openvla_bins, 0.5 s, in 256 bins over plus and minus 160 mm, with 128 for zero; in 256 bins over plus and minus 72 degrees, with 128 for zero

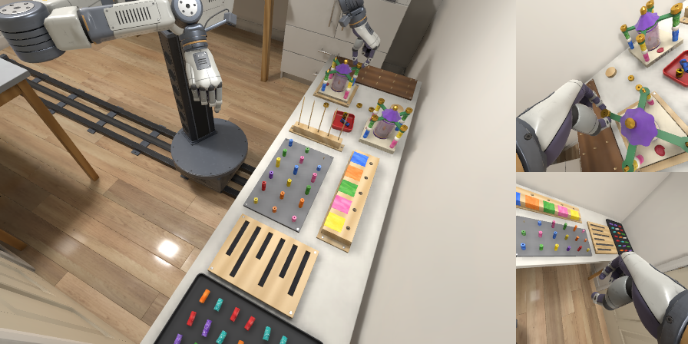R -119 -187 751, -3 58 81, 38 76 -53, 17, tips 15 24 125, 15 69 126, 6 43 74, -10 40 66, -22 39 60. L 385 -410 1046, -4 57 82, -88 -40 24, 7, tips 15 -31 124, 15 -61 126, 7 -44 63, -10 -42 56, -22 -41 51. Base. Camera 1517, 4 -58 -81

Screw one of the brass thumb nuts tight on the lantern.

128 128 128 128 128 128 47 128 128 128 128 128 128 128 128 128 128 128 128 128 128 128 128 128 129 125 170 187 0 128 128 128 128 128 128 128 127 127 128 127 127 128 127 127 128 128 128
